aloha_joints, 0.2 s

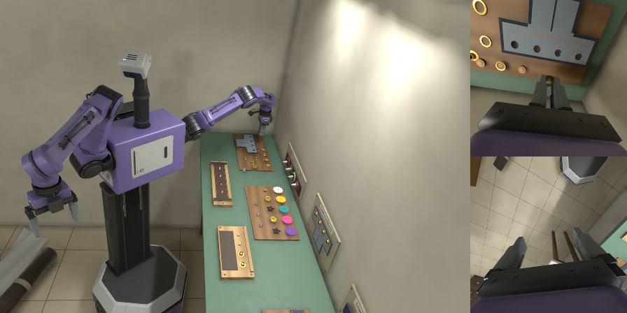R joints 165 -15 -54 101 51 -98 -25, 359 -465 336, 0 0 -100, 0 100 0, 94. L joints 148 51 -93 72 60 -75 -39, 55 788 90, 0 1 -100, -79 62 0, 14. Torso joints 736. Base. Camera 1165 -666 1099, -55 63 -55, 69 72 12
[2.582, 0.899, -1.618, 1.254, 1.044, -1.305, -0.675, 0.15, 2.879, -0.260, -0.941, 1.770, 0.893, -1.719, -0.444, 1.00, 0.736, 0.000, 0.000, 0.000]

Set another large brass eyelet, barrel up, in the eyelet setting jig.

[2.500, 0.683, -1.509, 1.525, 1.054, -1.215, -0.694, 0.00, 2.879, -0.259, -0.941, 1.771, 0.894, -1.719, -0.443, 1.00, 0.736, 0.000, 0.000, 0.000]
